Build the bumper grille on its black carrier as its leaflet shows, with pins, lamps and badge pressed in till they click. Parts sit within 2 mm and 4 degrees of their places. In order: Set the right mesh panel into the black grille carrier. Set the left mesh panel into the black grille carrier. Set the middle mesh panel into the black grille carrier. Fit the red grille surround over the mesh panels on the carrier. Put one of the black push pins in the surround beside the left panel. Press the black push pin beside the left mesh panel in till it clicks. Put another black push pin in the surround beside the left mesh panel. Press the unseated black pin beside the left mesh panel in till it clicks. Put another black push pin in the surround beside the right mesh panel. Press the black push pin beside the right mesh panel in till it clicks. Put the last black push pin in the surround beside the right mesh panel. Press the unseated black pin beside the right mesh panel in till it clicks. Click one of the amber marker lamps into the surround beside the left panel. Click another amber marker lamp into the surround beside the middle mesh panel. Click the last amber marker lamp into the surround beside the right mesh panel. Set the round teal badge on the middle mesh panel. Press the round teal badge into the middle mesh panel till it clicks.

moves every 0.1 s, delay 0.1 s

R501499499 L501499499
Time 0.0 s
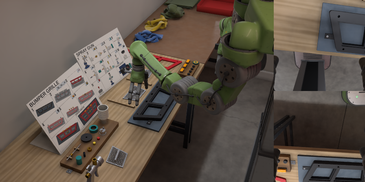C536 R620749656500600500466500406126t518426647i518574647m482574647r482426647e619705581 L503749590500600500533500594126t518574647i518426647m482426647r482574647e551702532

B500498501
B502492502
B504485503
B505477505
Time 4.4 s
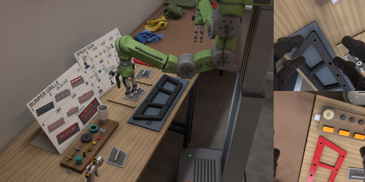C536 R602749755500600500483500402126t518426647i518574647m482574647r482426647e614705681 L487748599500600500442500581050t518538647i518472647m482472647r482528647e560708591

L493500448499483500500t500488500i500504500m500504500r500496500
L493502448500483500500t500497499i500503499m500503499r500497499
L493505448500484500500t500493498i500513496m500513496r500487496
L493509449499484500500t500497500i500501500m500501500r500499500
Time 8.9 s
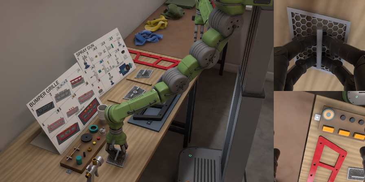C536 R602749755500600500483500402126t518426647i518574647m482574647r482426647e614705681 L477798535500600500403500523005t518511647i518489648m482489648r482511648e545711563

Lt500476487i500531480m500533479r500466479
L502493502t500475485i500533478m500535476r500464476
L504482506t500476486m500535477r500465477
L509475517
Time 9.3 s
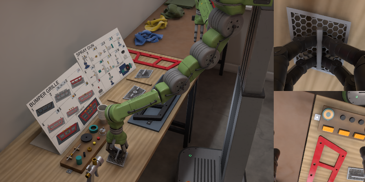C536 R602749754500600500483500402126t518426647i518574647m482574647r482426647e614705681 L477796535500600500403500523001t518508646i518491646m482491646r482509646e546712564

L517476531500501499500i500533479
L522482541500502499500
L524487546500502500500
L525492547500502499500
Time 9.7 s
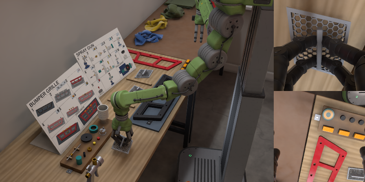C536 R603749754500600500483500402126t518426647i518574647m482574647r482426647e614705681 L485787549499600500403500525001t518508646i518491646m482491646r482509646e556719572

L525495547501502499500
L525497547501502499500
L525498547501502499500
L525498547501502499500
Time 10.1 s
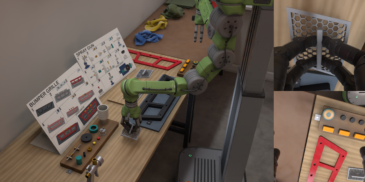C536 R602749755500600500483500402126t518426647i518574647m482574647r482426647e614705681 L495785570500600499404500528001t518508646i518491646m482491646r482509646e570724581

L526499547501502499500
L525500547500502500500
L525500547500502500500
L525500547501502499500
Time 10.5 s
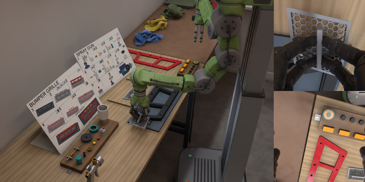C536 R602749755500600500483500402126t518426647i518574647m482574647r482426647e614705681 L506785590500600499405500530001t518508646i518491646m482491646r482509646e581727586

L526500547501502499500
L525500547501502500500
L525500547501502500500
L526500546501502499500
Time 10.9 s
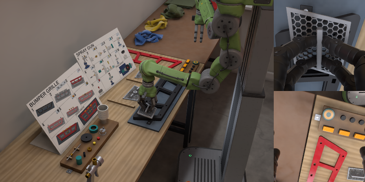C536 R602749755500600500483500401126t518426647i518574647m482574647r482426647e614705681 L516785611500600499406500533001t518508646i518491646m482491646r482509646e589728587

L525500546501502499500
L525500547501502500500
L525500547502502500500
L525500547502502500500
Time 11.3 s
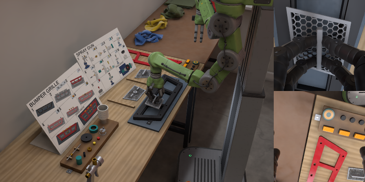C536 R603749755500600500483500402126t518426647i518574647m482574647r482426647e614705681 L526785628500600499407500536001t518508646i518491646m482491646r482509646e591728589

L524500547501502499500
L525500546501502499500
L525499547501502500500
L525499547501502500500
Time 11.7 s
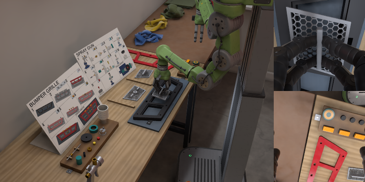C536 R603749755500600500483500402126t518426647i518574647m482574647r482426647e614705681 L537785649500600499408500539001t518508646i518491646m482491646r482509646e589728593

L525500547501502499500
L524500544501502499500
L522499541
L517502531501501500500
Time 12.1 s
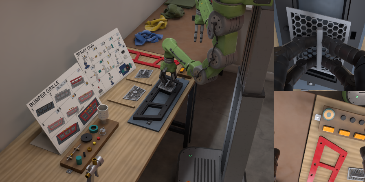C536 R603749755500600500483500402126t518426647i518574647m482574647r482426647e614705681 L548785671500600499409500542001t518508646i518491646m482491646r482509646e586727603

L510505518
L505506508
hold
hold
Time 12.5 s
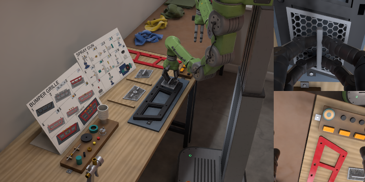C536 R603749755500600500483500402126t518426647i518574647m482574647r482426647e614705681 L552787679500600499409500542001t518508646i518491646m482491646r482509646e585726609

hold
hold
hold
hold
L500500498
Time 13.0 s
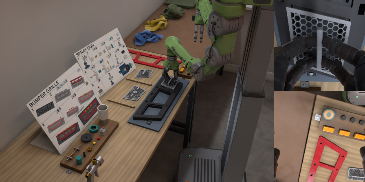C536 R603749755500600500483500402126t518426647i518574647m482574647r482426647e614705681 L552787679500600500409500542001t518508646i518491646m482491646r482509646e585726609

hold
hold
hold
L500501499501501500500
L499503499
